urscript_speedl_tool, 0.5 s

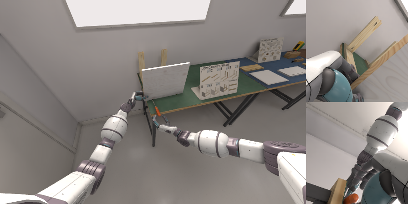R 54 723 527, -28 0 96, -94 -19 -28, 44, tips 21 26 153, 34 90 154, 9 90 154. L -65 675 734, 88 24 40, 42 0 -91, 12, tips 22 -42 153, 33 -74 154, 9 -75 154. Base. Head 2 46. Camera 1536, 0 72 70, 100 0 0

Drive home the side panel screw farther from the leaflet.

speedl(in_tool([0.001, 0.000, -0.001, 0.00, 0.01, -0.90]), a=5) # right
rq_move(161) # right
set_thumb([0.000, 0.000, 0.000]) # right
set_index([0.000, 0.000, 0.000]) # right
set_middle([0.000, 0.000, 0.000]) # right
speedl(in_tool([0.000, 0.000, 0.000, 0.00, 0.00, 0.00]), a=5) # left
rq_move(254) # left
set_thumb([0.000, 0.000, 0.000]) # left
set_index([0.000, 0.000, 0.000]) # left
set_middle([0.000, 0.000, 0.000]) # left
set_base([0.000, 0.000, 0.000])
set_head([0.00, 0.00])
